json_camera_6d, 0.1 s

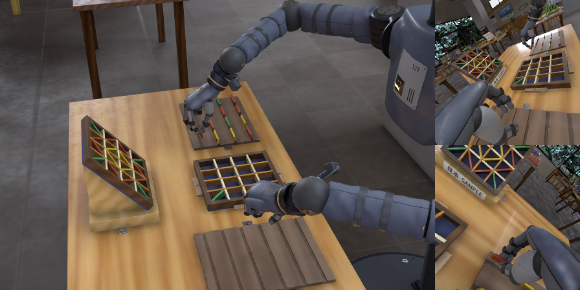R -51 -47 1738, 3 85 53, -97 14 -18, 1, tips 15 38 124, 23 54 126, 7 54 125, -9 40 60, -21 40 54. L 106 153 1338, -3 63 78, 73 55 -41, 24, tips 15 -27 124, 24 -66 125, 6 -66 126, -10 -40 66, -21 -39 60. Base. Camera 929, -3 -85 -53
{"right": {"position": [-0.051, -0.047, 1.738], "rotation": [0.224, 0.508, -0.832, -0.974, 0.142, -0.176], "gripper": 0.001, "thumb": [0.015, 0.038, 0.124], "index": [0.023, 0.054, 0.126], "middle": [0.007, 0.054, 0.125], "ring": [-0.009, 0.040, 0.060], "little": [-0.021, 0.040, 0.054]}, "left": {"position": [0.106, 0.153, 1.338], "rotation": [0.684, -0.554, 0.475, 0.729, 0.547, -0.412], "gripper": 0.024, "thumb": [0.015, -0.027, 0.124], "index": [0.024, -0.066, 0.125], "middle": [0.006, -0.066, 0.126], "ring": [-0.010, -0.040, 0.066], "little": [-0.021, -0.039, 0.060]}, "base": [0.000, 0.000, 0.000]}

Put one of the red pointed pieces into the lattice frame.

{"right": {"position": [-0.045, -0.033, 1.700], "rotation": [0.349, 0.485, -0.802, -0.937, 0.207, -0.283], "gripper": 0.000, "thumb": [0.017, 0.054, 0.118], "index": [0.022, 0.047, 0.123], "middle": [0.005, 0.046, 0.122], "ring": [-0.009, 0.041, 0.057], "little": [-0.021, 0.041, 0.052]}, "left": {"position": [0.107, 0.154, 1.338], "rotation": [0.684, -0.554, 0.475, 0.729, 0.547, -0.412], "gripper": 0.024, "thumb": [0.015, -0.028, 0.124], "index": [0.024, -0.066, 0.125], "middle": [0.006, -0.066, 0.126], "ring": [-0.010, -0.040, 0.066], "little": [-0.021, -0.039, 0.060]}, "base": [0.000, 0.000, 0.000]}
